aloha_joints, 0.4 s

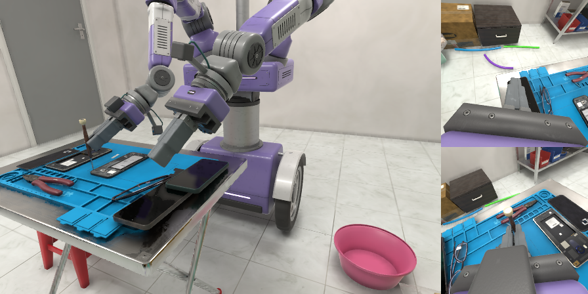R joints -21 78 -17 83 57 -42 -27, 659 -106 77, 78 -33 -53, -39 -92 0, 7. L joints 26 77 38 56 124 -15 -12, 753 169 121, 70 -31 -64, -40 -92 0, 0. Torso joints 11. Camera 1045 421 272, -84 -42 -35, -44 90 -4
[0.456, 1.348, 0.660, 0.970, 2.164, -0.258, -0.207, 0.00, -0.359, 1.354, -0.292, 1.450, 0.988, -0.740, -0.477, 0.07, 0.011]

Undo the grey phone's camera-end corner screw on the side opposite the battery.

[0.456, 1.349, 0.661, 0.968, 2.164, -0.260, -0.209, 0.00, -0.335, 1.329, -0.296, 1.504, 0.827, -0.716, -0.403, 0.00, 0.011]
